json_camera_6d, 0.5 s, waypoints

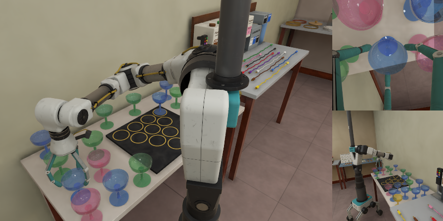R -335 247 827, 0 84 55, 6 55 -84, 87, tips 0 -49 199, 43 25 200, -44 25 200. Base. Camera 771, 0 -84 -55
{"arm": {"position": [-0.335, 0.247, 0.827], "rotation": [0.998, -0.029, 0.049, 0.057, 0.547, -0.835], "gripper": 0.087, "thumb": [0.000, -0.049, 0.199], "index": [0.043, 0.025, 0.200], "middle": [-0.044, 0.025, 0.200]}, "base": [0.000, 0.000, 0.000]}

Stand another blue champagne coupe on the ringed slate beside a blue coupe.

{"arm": {"position": [-0.333, 0.162, 0.773], "rotation": [0.999, -0.018, 0.034, 0.039, 0.546, -0.837], "gripper": 0.071, "thumb": [0.000, -0.043, 0.199], "index": [0.035, 0.020, 0.199], "middle": [-0.036, 0.021, 0.199]}, "base": [0.000, 0.000, 0.000]}
